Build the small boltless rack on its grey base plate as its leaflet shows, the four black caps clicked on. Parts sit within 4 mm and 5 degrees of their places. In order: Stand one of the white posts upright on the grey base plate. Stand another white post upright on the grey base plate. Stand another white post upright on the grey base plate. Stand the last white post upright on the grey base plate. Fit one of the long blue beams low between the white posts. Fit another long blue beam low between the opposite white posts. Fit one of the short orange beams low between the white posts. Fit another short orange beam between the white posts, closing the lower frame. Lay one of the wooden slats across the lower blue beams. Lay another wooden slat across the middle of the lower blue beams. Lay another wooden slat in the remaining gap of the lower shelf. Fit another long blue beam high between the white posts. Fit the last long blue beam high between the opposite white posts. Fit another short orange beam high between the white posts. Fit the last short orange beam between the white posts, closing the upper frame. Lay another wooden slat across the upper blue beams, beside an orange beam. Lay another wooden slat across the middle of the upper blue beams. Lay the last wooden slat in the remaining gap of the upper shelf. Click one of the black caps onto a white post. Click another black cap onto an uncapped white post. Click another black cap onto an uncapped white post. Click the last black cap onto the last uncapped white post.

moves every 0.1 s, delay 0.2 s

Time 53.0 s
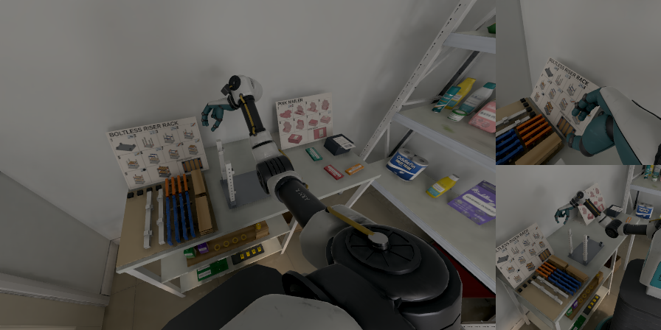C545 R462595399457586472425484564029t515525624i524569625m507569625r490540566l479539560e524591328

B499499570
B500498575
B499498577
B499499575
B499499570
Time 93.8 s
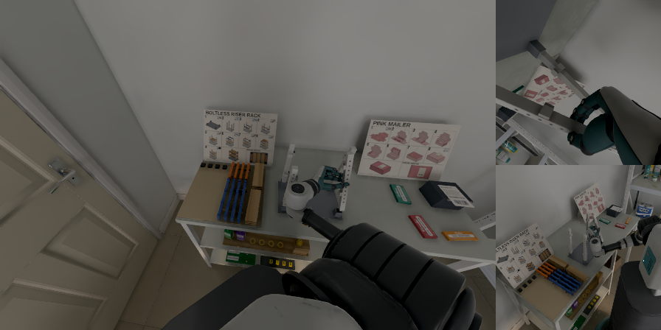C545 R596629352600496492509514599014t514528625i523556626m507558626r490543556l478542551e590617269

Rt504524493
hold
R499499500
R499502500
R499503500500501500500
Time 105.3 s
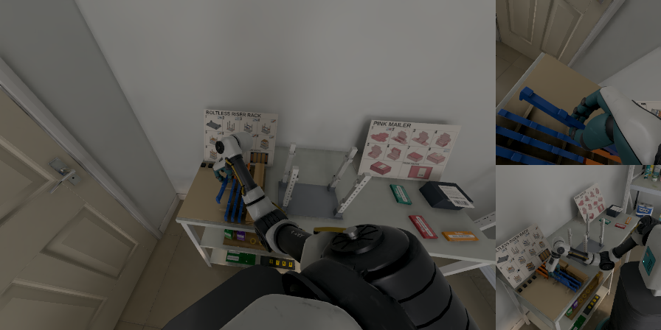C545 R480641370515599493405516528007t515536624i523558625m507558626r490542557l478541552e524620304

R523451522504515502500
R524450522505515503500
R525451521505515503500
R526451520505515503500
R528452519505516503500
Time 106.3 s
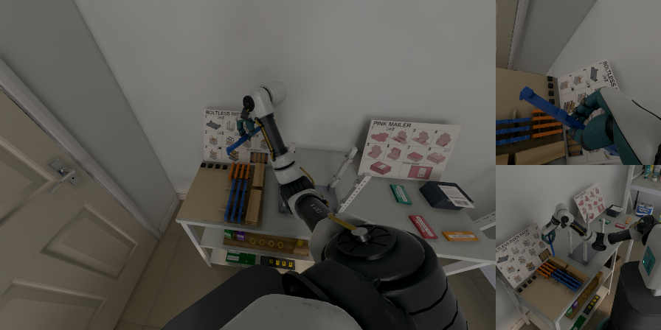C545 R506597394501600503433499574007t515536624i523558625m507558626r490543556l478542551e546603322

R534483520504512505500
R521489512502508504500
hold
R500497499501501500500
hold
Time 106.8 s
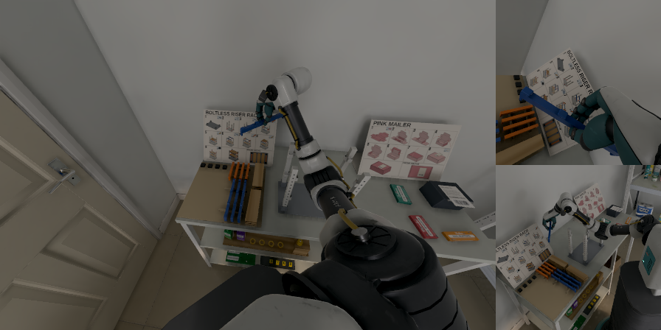C545 R519590402495600508447490584007t515536624i523558625m507558626r490543556l478542551e559597324

hold
hold
B498502495
B491508480
B482516462
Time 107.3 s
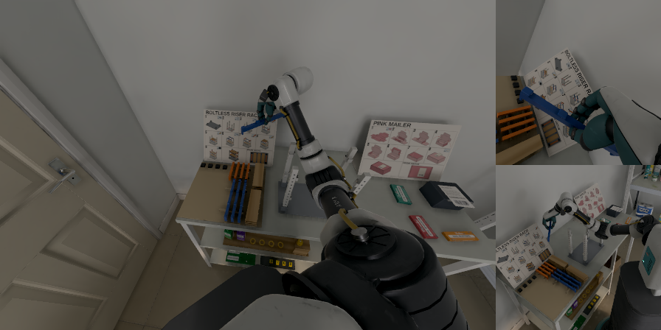C545 R519591402495600509447490584007t515536624i523558625m507558626r490543556l478542551e560597323

B476521450
B476521450
B482516461
B491508480
hold
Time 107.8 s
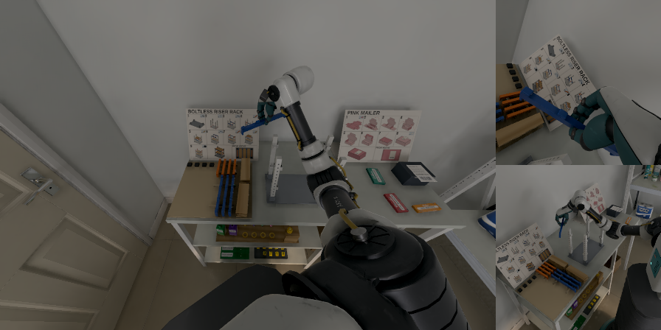C545 R519589402495599510447489584007t515536624i523558625m507558626r490543556l478542551e559598326

hold
hold
hold
hold
hold
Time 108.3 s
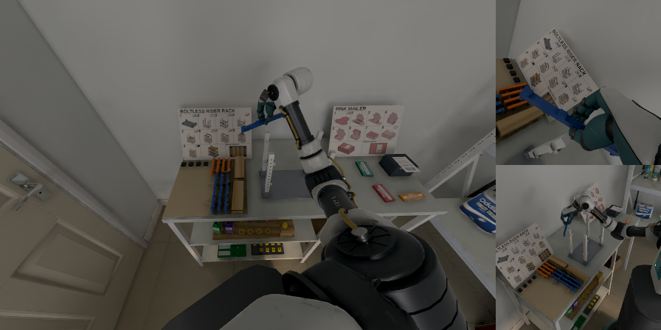C546 R520591402495600508447491584007t515536624i523558625m507558626r490543556l478542551e560597322

Rt500515495m499491495
hold
hold
hold
hold
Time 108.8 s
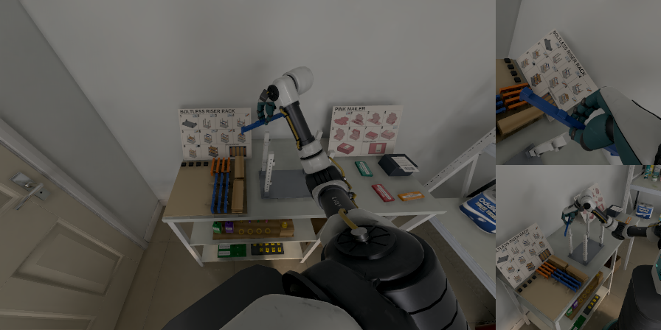C545 R519591402495600509447490584007t515536624i523558625m506558625r490543556l478542551e559597324

R506502507501504502500
R513508516503509503500
R521515526504514505500
R525519529505516506500
R529525528505516506500
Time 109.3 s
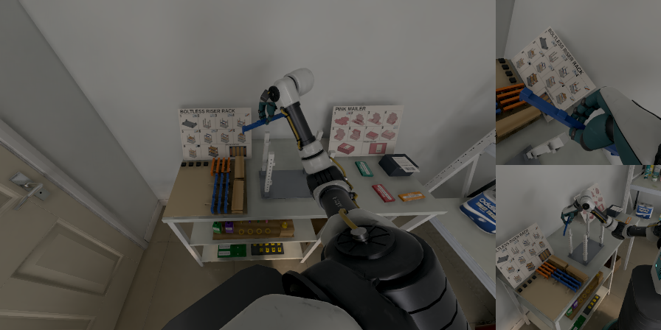C545 R523594408493599512456486588007t515536624i523558625m506558625r490543556l478542551e562598323

R531530524504516505500
R531535515503515503500
R531538507502514502500
R531542500502512501500
R530543496501510501500
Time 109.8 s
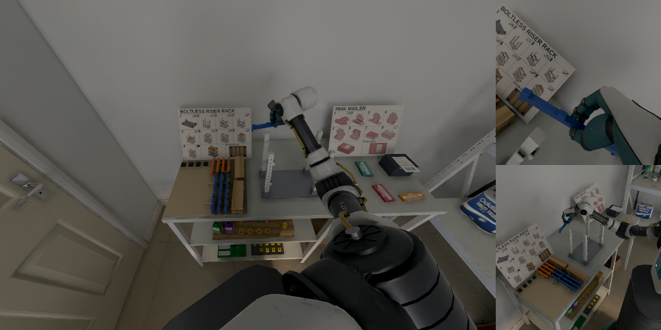C545 R537609419489598519480479596007t515536624i523558625m506558625r490543556l478542551e570601316

R529544492500509500500
R526543490500508500500
R522541487500506500500
R516538486500504500500
R510532487
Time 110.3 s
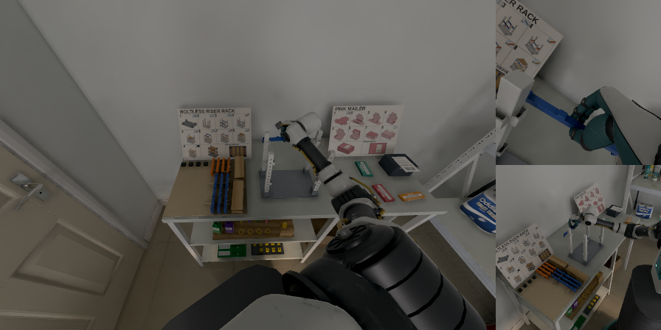C545 R550629417491597521493479597007t515535624i523558625m506558625r490543556l478542551e580605306

R504526488
R501516492
hold
hold
hold
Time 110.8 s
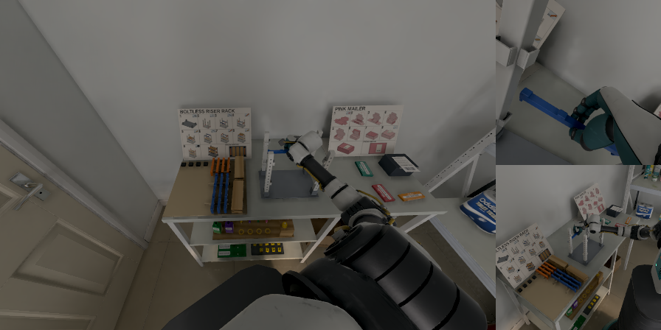C545 R554642412492597521496479598007t515535624i523558625m506558625r490543556l478542551e583607301

R499498498
R500498497499499500500
R501499495499498500500
R501499495499497500500
R500499494499496500500
R499498494500496500500
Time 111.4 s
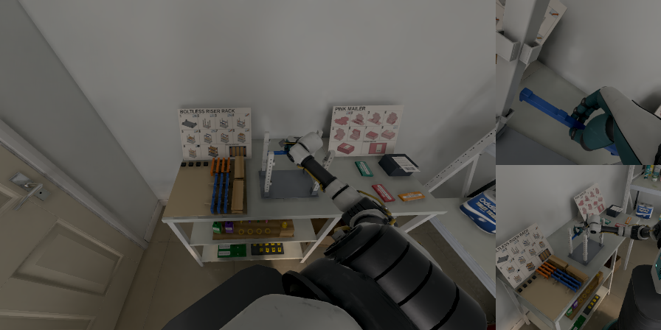C545 R554642411491598520494480598007t515535624i523558625m506558625r490543556l478542551e585606301

R498498495500497500500
R497498496
R497498497500499500500
R496498496
R497498496
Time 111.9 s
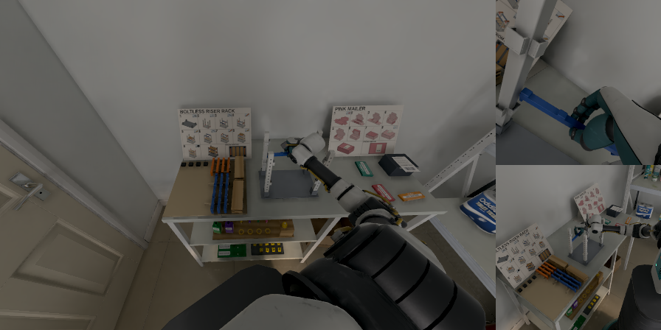C545 R553642410490598519490480597007t515535624i523558625m506558625r490543556l478542551e587605300

R497498494
R499498494500501500500
R499499493500502500500
R500499493500503500500
R500499494500503500500
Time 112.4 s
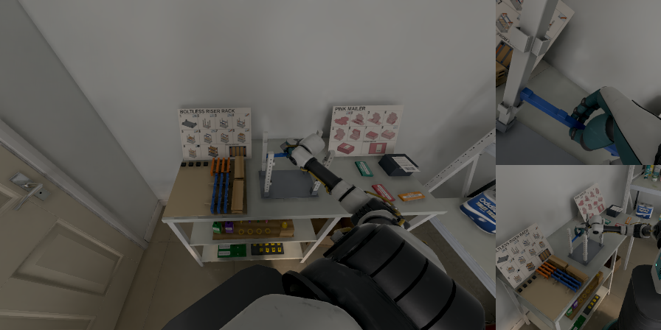C545 R553642407491598519491480598007t514535624i523558625m506557625r490543556l478542551e588604299

R500499495500503500500
R500499496500504500500
R500499496
hold
hold
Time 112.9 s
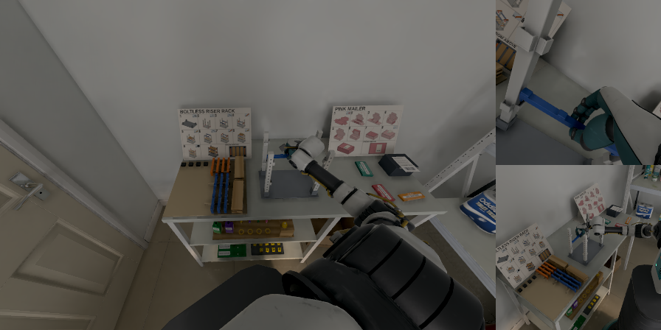C545 R553643405492598520496480598007t514535624i523558625m506557625r490543556l478542551e589605297

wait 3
R499499499
R499501499
R499502499
R499503499t500514495m499492497
R499502498
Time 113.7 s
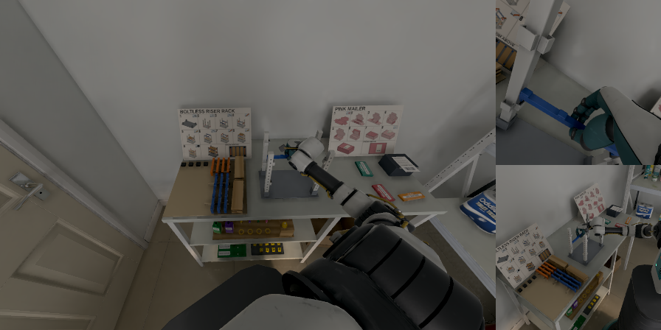C545 R553644405492598519496480598007t514535624i523558625m506557625r490543556l478542551e589605297

R500501497
R500499496
R500498495
R499499497497500500500
R499500501492500499500
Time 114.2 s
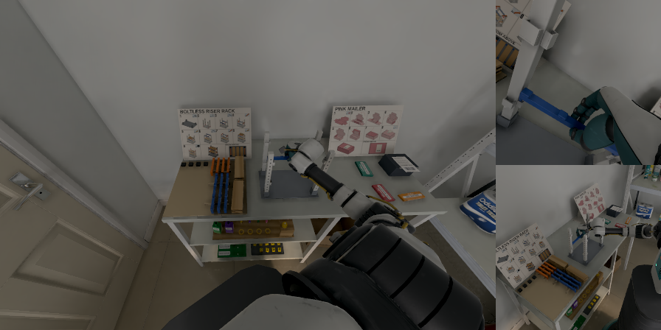C545 R554645404492598520496480598007t514535624i523558625m506558626r490543556l478542551e590605296

R499501504487500499500
R499502505485500499500
R499502506485500500500
R499502505487500500500
R499501504490499500500
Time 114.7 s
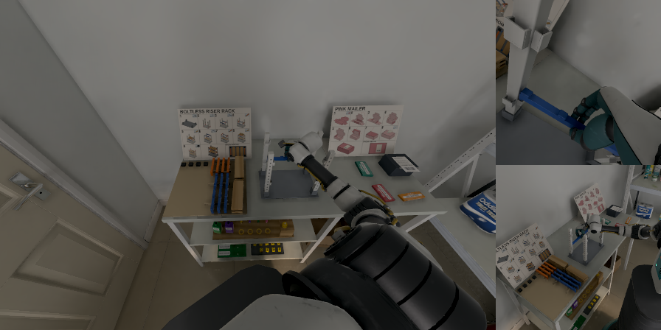C545 R554647406492600499496501600007t514535624i523558625m506558626r490543556l478542551e582606303

R499500501
R499498499498500500500
hold
hold
hold
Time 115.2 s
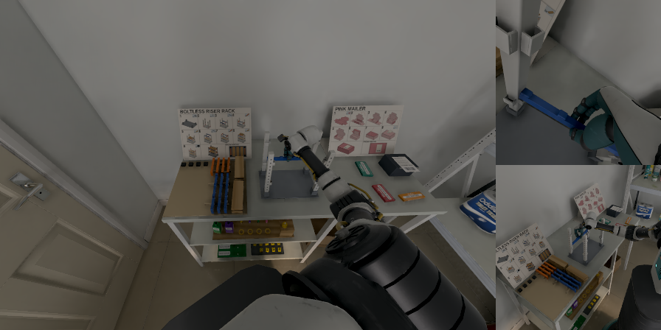C545 R553647406492599492495508600007t514535624i523558625m506558626r490543556l478542551e577606307

Rt500511497i500493498m500494497
R499499498t500504499i500498499m500498499
Rt500499500i500501500m500501500
R499497498t500497500i499504500m500503500
R500489498t500496500i500505500m500505500
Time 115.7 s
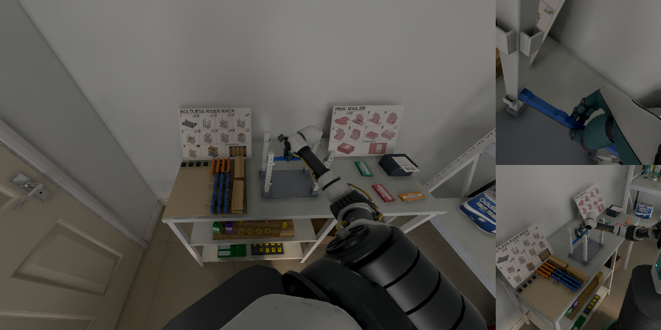C545 R553647406492599492496508600010t514533624i523559625m506559626r490543556l478542551e577607307

R499480499i500504500
R498470498500499499500m500503500r500500501l500500501
R495464496500497499500t501499500r500500503l501498503
R490456493499493497500r500499503l501497504
R485451489499489496500r500498506l500499504
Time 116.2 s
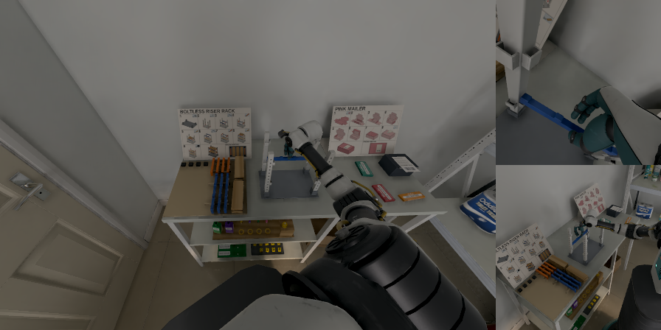C545 R552636405494599492493508599018t514530624i523563625m506564626r490542558l478540553e580603308

R479448485498486494500r500500504l500500503
R476446481498483494500m501500500r500500504l500500503
R474447479498481493500
R473450477499480494500r500500502l501500502
R471459477499481495500r500500502
